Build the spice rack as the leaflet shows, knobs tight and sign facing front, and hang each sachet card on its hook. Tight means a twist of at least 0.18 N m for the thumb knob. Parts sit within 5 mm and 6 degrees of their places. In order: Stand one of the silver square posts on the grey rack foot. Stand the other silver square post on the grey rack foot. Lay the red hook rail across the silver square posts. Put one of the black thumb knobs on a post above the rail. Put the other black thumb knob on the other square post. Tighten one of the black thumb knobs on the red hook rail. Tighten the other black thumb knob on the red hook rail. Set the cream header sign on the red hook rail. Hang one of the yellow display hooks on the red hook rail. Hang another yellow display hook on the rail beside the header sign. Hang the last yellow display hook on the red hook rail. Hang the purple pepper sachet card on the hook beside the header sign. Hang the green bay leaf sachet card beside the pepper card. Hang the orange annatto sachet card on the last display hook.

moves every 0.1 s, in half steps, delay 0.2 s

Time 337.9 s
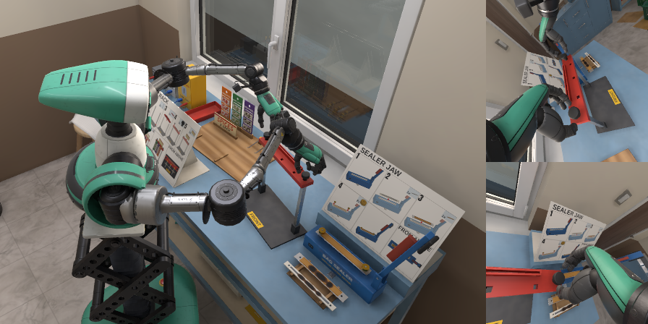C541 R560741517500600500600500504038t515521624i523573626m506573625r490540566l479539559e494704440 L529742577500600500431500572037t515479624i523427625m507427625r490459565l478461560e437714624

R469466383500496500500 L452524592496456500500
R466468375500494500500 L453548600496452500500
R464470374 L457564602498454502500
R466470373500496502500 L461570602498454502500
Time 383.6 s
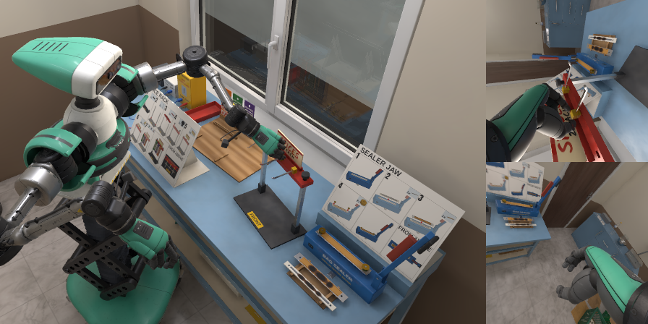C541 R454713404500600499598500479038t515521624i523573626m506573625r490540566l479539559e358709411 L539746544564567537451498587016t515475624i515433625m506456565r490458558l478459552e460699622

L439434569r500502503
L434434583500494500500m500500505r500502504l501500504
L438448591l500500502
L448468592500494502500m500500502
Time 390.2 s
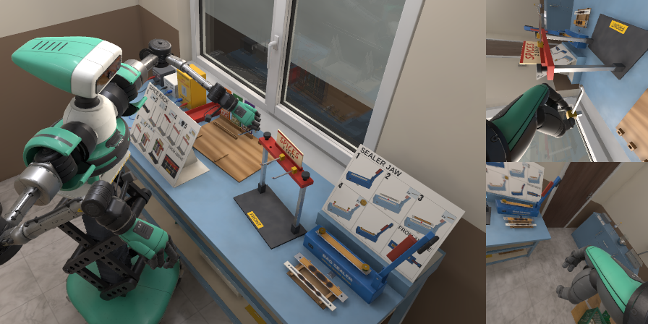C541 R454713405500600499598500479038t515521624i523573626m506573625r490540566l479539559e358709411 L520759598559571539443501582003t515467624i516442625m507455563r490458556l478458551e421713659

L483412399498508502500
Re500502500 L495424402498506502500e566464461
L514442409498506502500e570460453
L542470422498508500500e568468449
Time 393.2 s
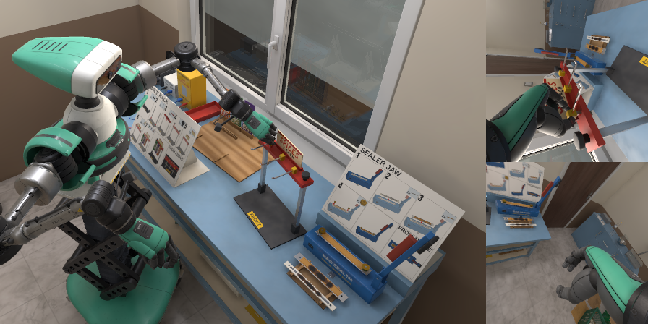C541 R454713405500600499598500479038t515521624i523573626m506573625r490540566l479539559e358709411 L533748561560573532451503587003t516466624i516442625m507455563r490457556l478458551e450705639

hold
hold
L498500500500504500500
L498502500500506498500
L498504502500508498500
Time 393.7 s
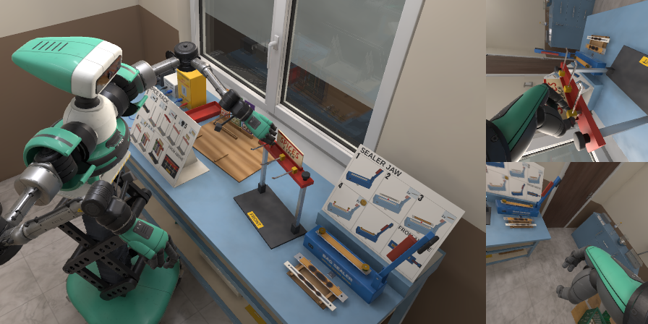C541 R454713405500600499598500479038t515521624i523573626m506573625r490540566l479539559e358709411 L533747561560573531451503587003t516466624i516442625m507455563r490457556l478458551e450705639

L500506500500508498500
L500508500
L500510500t503476491
L500510500
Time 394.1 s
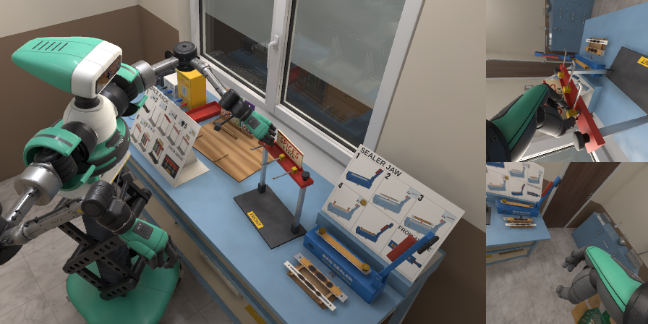C541 R454713405500600499598500479038t515521624i523573626m506573625r490540566l479539559e358709411 L533748561563572528456503590003t516466624i516442625m507455563r490457556l478458551e448706640

L500510500
L500508500
L500506500
hold
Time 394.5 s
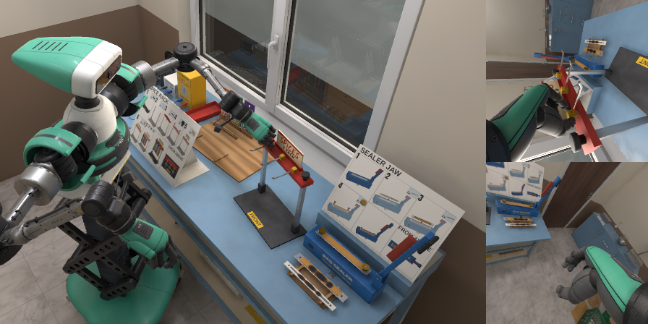C541 R454713405500600499598500479038t515521624i523573626m506573625r490540566l479539559e358709411 L533751561563573528456503590003t516467624i516442625m507455563r490457556l478458551e449707641

hold
L500500500t502484495i503516494
L500498500t501496499i501504499
L502496500t500501500i500499500
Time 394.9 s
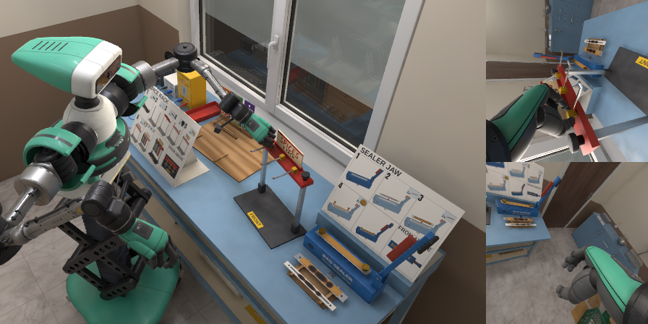C541 R454713405500600499598500479038t515521624i523573626m506573625r490540566l479539559e358709411 L533751561563572528456503590003t516467624i516442625m507455563r490457556l478458551e449707640

L500494500t500501500i499499500
L498490500t500502500i499498500
L494486498t500502500i499498500
L492476496t500507500i500493500m500500502r500501502l500501501
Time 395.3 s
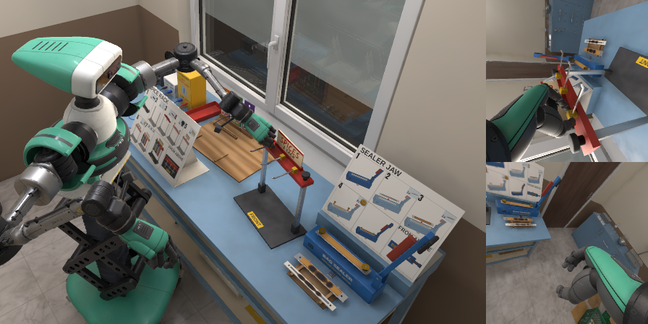C541 R454713405500600499598500479038t515521624i523573626m506573625r490540566l479539559e358709411 L533750561563573528456503590006t516469624i515439626m507455563r490457556l478458551e448707641

L490468494t500506500i500493500m500503504r500500504l501502505
L490466494t500504500m500501507r500501503l500502503
L492470496m500500504r500502506l501502506
L494480498m499500506r500502505
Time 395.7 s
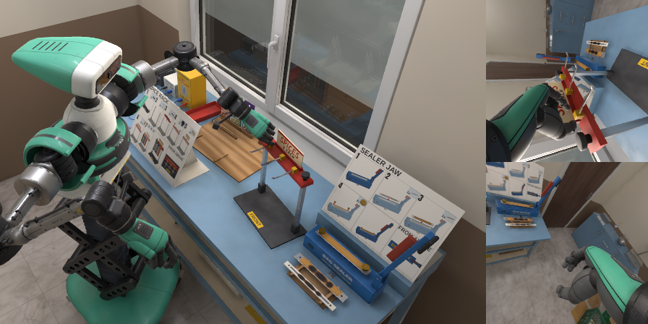C541 R454713405500600499598500479038t515521624i523573626m506573625r490540566l479539559e358709411 L531744560563572528456503590015t515475624i515432626m507458567r490458559l478460554e448705641

L498488498m499500502r500500504
L500494500500500502500m500500502r500500502l500500502
Lm500500502r500500502
Ll500500501
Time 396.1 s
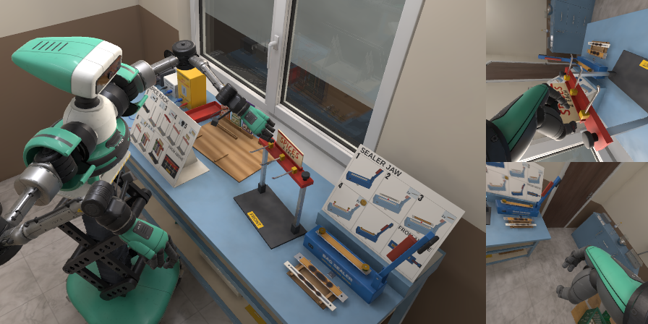C541 R454713405500600499598500479038t515521624i523573626m506573625r490540566l479539559e358709411 L530741559563573528456503590016t515475624i515431626m506457571r490459564l479461558e448704641

Lm500500502
Lm500499502
Lt499504501i500495501m500500505
Lt499515502i502484502m499495523
Lt499528501i505472501m498473544
Lt500532498i505472498m498446545
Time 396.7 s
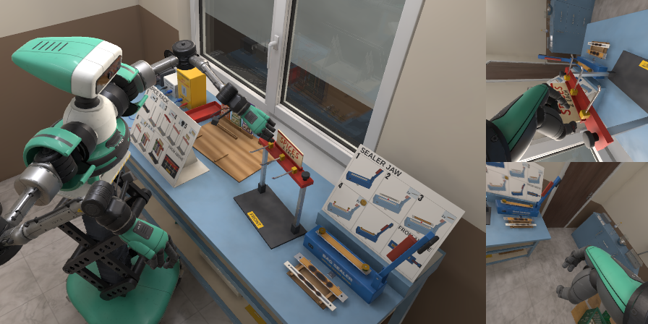C541 R454713405500600499598500479038t515521624i523573626m506573625r490540566l479539559e358709411 L531741559562573528456503590019t515477625i515429626m506457576r490459566l479461559e448704641

L500500500t501524497i506479496m499447529
Li504490497m502461509
Lm502482501
hold
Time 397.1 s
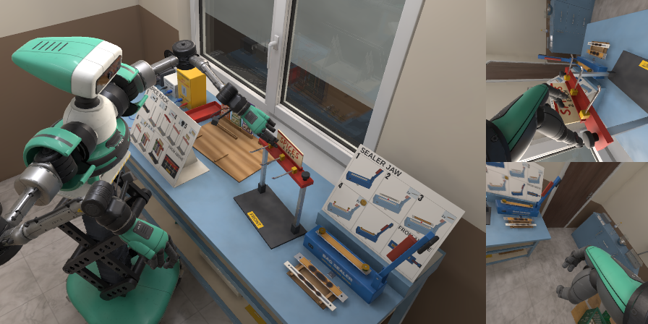C541 R454713405500600499598500479038t515521624i523573626m506573625r490540566l479539559e358709411 L531741559562573528456503590091t515510624i521401626m504406626r490459566l479461559e448704641

L498500502t500498501i501500500m501503500
L492500508498496500500t500492501i501506499m500511499
L485498519494490500500t500487501i501509499
L470498535490480502500t500487501i500508499m500511500
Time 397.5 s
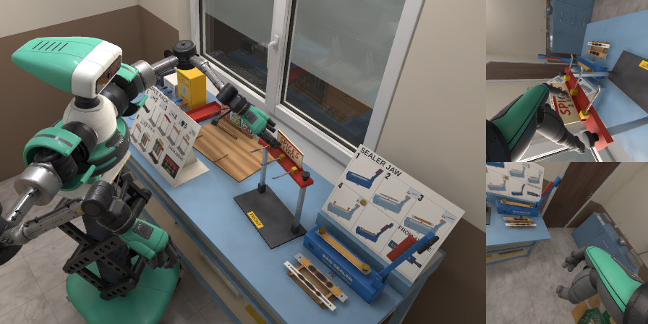C541 R454713404500600499598500479038t515521624i523573626m506573625r490540566l479539559e358709411 L530742560562573528456503590096t515511623i523400626m506397626r490459566l479461559e448705641

L456498552486472505500i500509499m500512500
L447498567482466505500i500512500m500512500
L441498575480462505500t499498498i500513500m500512500
L442500581480458505500t499493499i500513500m500512500
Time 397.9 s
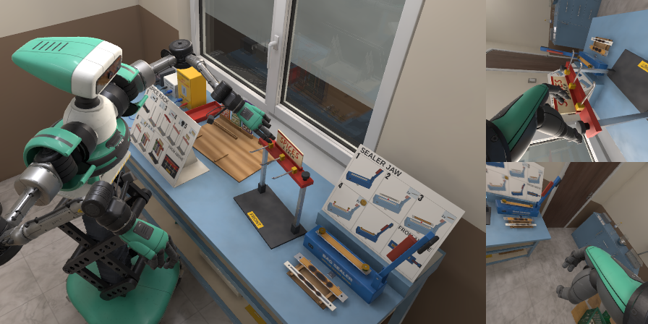C541 R454713404500600499598500479038t515521624i523573626m506573625r490540566l479539559e358709411 L523741568556577531443509582069t516497626i524411625m506412625r490459566l479461559e440707648

L448504582480458507500t500490500i500512500m500512500
L460512586480458507500t500489500i500512500m500512500
L474520589480458507500t500489500i500511500m500512500
L490526595480456507500t500489500i500504500m500505500
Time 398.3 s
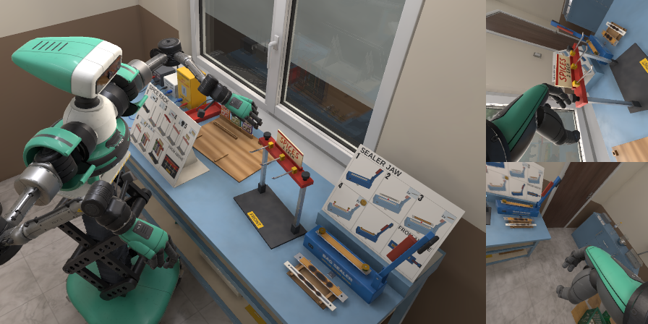C541 R454713405500600499598500479038t515521624i523573626m506573625r490540566l479539559e358709411 L511742586543584533420518557044t515488625i524429625m506429625r490459566l479461559e427710657

L503530598480456505500t500489500i500505500m500505500
L507532600480458505500t500489500
L507532598480458505500t500498499i500502499m500503499
L505532598478458505500t501490498i499506499m500506498r500500498l500500499e460512508
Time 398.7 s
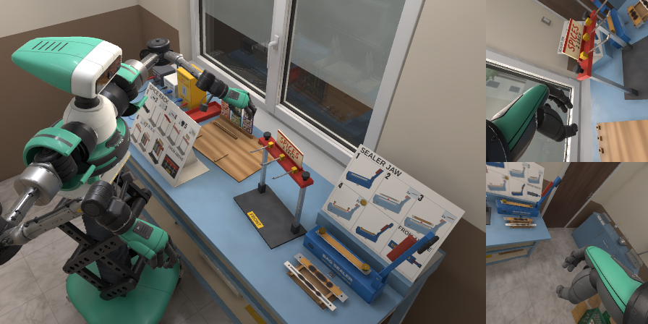C541 R454713405500600499598500479038t515521624i523573626m506573625r490540566l479539559e358709411 L510748603531589532407521532026t515477625i524436625m506436625r490459566l479461559e416713661

L505534598478458505500t500496500i500501500m501500500r500501500l500500501e464514508
Re500498500 L507534600480460505500t500492499i500502500m500502500l500500499e470514505
L507532600480460505500t499502501i500498501m500497501r500500501l500500501
L507530600480458503500t500501501
